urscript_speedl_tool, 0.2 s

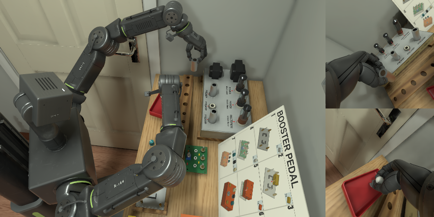R -25 746 658, -1 100 1, -11 -1 99, 13, tips 14 27 104, 19 52 105, 5 52 105, -9 36 47, -18 35 43. L 109 614 740, 0 100 0, -97 0 26, 19, tips 13 -21 105, 20 -53 106, 5 -51 104, -8 -36 47, -18 -35 43. Base. Camera 809, -3 78 62, 100 4 0

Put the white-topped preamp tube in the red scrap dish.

speedl(in_tool([-0.001, -0.005, 0.064, -0.02, 0.00, 0.00]), a=5) # right
rq_move(254) # right
set_thumb([-0.001, -0.013, 0.006]) # right
set_index([0.004, 0.009, 0.003]) # right
set_middle([-0.001, 0.010, 0.005]) # right
set_ring([0.000, 0.000, 0.000]) # right
set_little([0.000, 0.000, 0.000]) # right
speedl(in_tool([0.000, 0.000, 0.000, 0.00, 0.00, 0.00]), a=5) # left
rq_move(245) # left
set_thumb([0.000, 0.000, 0.000]) # left
set_index([0.000, 0.000, 0.000]) # left
set_middle([0.000, 0.000, 0.000]) # left
set_ring([0.000, 0.000, 0.000]) # left
set_little([0.000, 0.000, 0.000]) # left
set_base([0.000, 0.000, 0.00])
